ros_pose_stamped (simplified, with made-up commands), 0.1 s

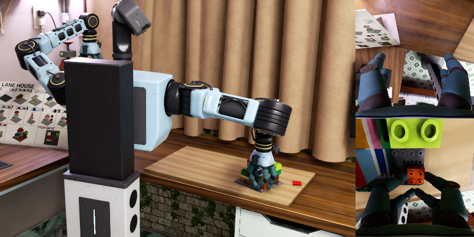R 268 -433 784, 3 2 -100, -47 -88 -3, 25, tips 19 -18 130, 19 23 131, -19 6 127, -19 -4 127. L 451 352 1105, 0 0 -100, 0 -100 0, 112, tips 19 66 131, 19 -66 131, -19 -66 131, -19 66 131. Base. Camera -1283 -651 1453, 91 32 -27, 33 -94 1
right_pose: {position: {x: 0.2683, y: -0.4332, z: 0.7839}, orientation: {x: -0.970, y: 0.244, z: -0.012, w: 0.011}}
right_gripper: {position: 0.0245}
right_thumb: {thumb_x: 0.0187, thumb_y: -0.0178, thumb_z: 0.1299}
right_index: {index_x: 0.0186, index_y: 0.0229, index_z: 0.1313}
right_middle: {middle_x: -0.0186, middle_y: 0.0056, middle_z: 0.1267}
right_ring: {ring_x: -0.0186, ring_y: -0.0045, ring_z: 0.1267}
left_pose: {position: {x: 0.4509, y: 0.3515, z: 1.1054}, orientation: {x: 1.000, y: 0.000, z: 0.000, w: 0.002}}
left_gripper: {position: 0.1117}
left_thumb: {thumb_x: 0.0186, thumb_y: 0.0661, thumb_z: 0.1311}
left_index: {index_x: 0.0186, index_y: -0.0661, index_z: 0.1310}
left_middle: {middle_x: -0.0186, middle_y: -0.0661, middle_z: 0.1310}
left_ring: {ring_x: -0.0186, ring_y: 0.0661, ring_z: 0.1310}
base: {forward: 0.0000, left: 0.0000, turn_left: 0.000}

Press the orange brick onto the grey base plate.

right_pose: {position: {x: 0.2680, y: -0.4333, z: 0.7849}, orientation: {x: -0.970, y: 0.244, z: -0.003, w: 0.013}}
right_gripper: {position: 0.0112}
right_thumb: {thumb_x: 0.0187, thumb_y: -0.0188, thumb_z: 0.1299}
right_index: {index_x: 0.0186, index_y: 0.0219, index_z: 0.1313}
right_middle: {middle_x: -0.0186, middle_y: 0.0046, middle_z: 0.1267}
right_ring: {ring_x: -0.0186, ring_y: -0.0055, ring_z: 0.1267}
left_pose: {position: {x: 0.4518, y: 0.3502, z: 1.1058}, orientation: {x: 1.000, y: 0.000, z: -0.001, w: 0.001}}
base: {forward: -0.0001, left: -0.0001, turn_left: 0.000}
